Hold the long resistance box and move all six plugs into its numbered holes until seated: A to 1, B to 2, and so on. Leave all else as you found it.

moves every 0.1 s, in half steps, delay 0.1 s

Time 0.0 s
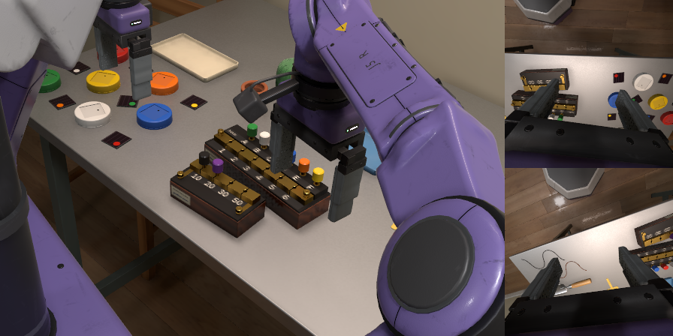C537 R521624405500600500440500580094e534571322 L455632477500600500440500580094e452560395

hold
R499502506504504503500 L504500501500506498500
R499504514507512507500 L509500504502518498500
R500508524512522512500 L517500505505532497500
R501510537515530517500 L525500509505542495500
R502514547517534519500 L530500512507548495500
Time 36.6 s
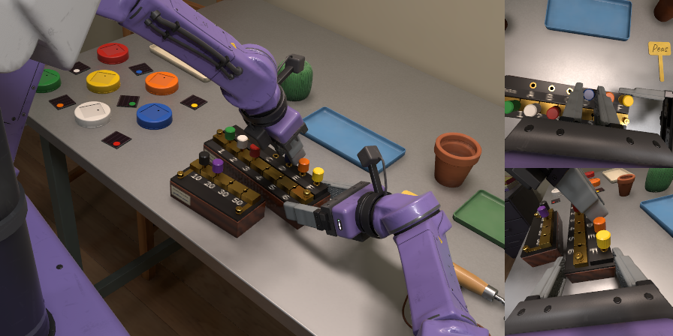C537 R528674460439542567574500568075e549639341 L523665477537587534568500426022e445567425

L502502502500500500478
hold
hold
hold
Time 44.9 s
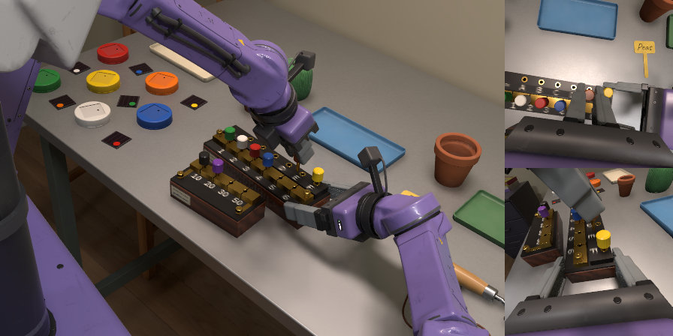C537 R529674460438541567574500568075e549639341 L526659470537586534568500426016e444564420

L464510487
hold
hold
hold
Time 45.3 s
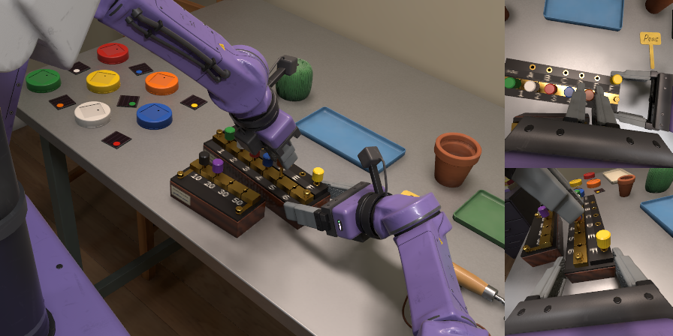C537 R528674460438541567574500568075e549639341 L519660468537586534568500426016e441562418

hold
L502508500
L502512500
L502516502
L502516502
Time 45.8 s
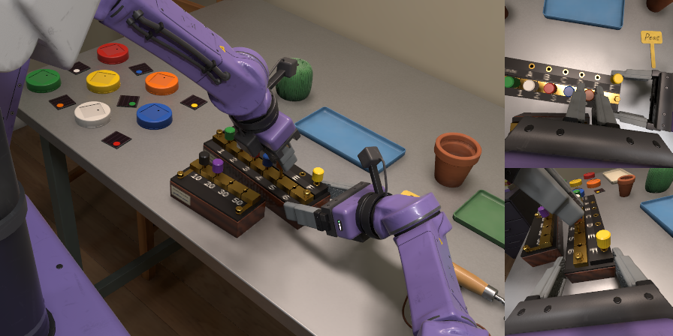C537 R528674460438541567574500568075e549639341 L519661468537587534568500426016e441562418

hold
hold
hold
L500516502
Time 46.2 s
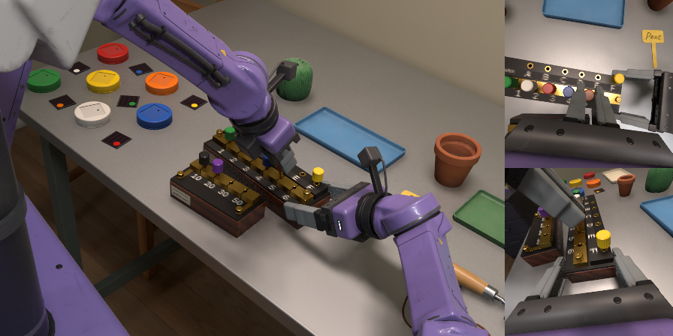C537 R528674460438541567574500568075e549639341 L519662468537586534568500426016e442562418

L500526502
L500534502
L500536500
L500534500
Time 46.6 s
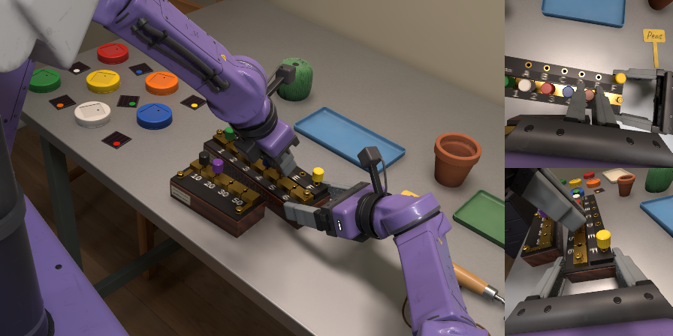C537 R528674460438541567574500568075e548639341 L519664468538586534568500426016e443562418

L500526502
L500512502
L500500502
L500498502
